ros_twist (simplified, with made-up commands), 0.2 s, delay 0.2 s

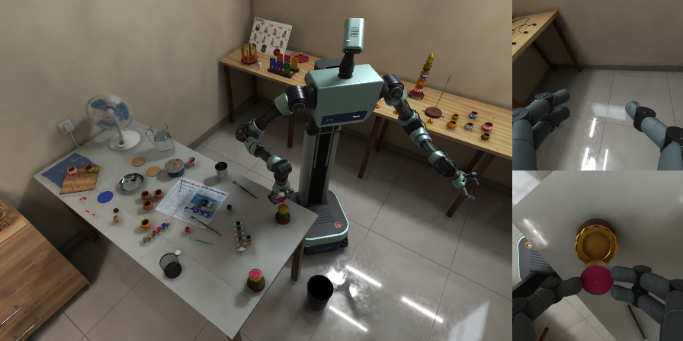R 327 -360 125, 0 0 -100, 23 -97 0, 29, tips 0 -25 130, 12 22 131, -12 21 131. L 479 595 158, 32 75 -59, 81 -54 -25, 66, tips 0 43 145, 12 -41 147, -12 -41 146. Base. Camera 1282 -606 1377, -69 9 -72, 17 99 -3

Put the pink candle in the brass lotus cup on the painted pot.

right_twist: {linear: {x: 0.042, y: 0.011, z: -0.055}, angular: {x: 0.00, y: 0.00, z: 0.00}}
right_gripper: {position: 0.015}
right_thumb: {thumb_x: 0.000, thumb_y: 0.000, thumb_z: 0.000}
right_index: {index_x: 0.000, index_y: 0.000, index_z: 0.000}
right_middle: {middle_x: 0.000, middle_y: 0.000, middle_z: 0.000}
left_twist: {linear: {x: 0.002, y: 0.001, z: -0.001}, angular: {x: 0.00, y: 0.00, z: 0.00}}
left_gripper: {position: 0.066}
left_thumb: {thumb_x: 0.000, thumb_y: 0.000, thumb_z: 0.000}
left_index: {index_x: 0.000, index_y: 0.000, index_z: 0.000}
left_middle: {middle_x: 0.000, middle_y: 0.000, middle_z: 0.000}
cmd_vel: {linear: {x: 0.000, y: 0.000}, angular: {z: 0.00}}
